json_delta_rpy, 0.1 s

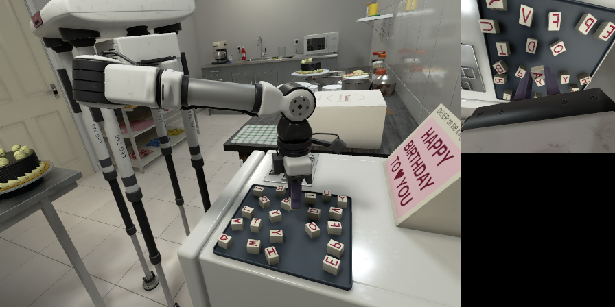R 739 -8 65, -1 0 -100, 68 -73 0, 25. Base. Camera 989 -406 409, -68 60 -42, 70 70 -12

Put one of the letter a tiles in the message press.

{"arm": {"position": {"x": -8.1, "y": 19.4, "z": 2.2}, "rotation": {"roll": 0.0, "pitch": -0.1, "yaw": 6.3}, "grip": 0.17}}
